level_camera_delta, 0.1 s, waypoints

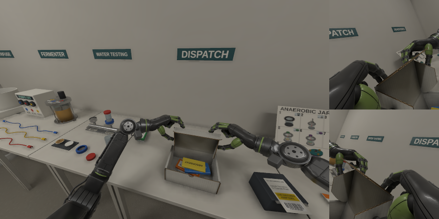R 226 337 391, -61 68 41, -32 -69 65, 57, tips 13 11 124, 24 84 125, 6 83 125, -10 41 61, -22 40 55. L 57 336 438, 73 68 4, -61 69 -39, 61, tips 14 -9 124, 24 -85 126, 6 -85 125, -9 -40 65, -21 -39 58. Base. Camera 1341, 0 44 90, 100 0 0

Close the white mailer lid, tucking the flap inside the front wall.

R491513472518489499498t501500500i500499500m500501500r500500500l500500500 L493513472516510490499t502501500i500501500m500501501r500500501l500500502 B500500500
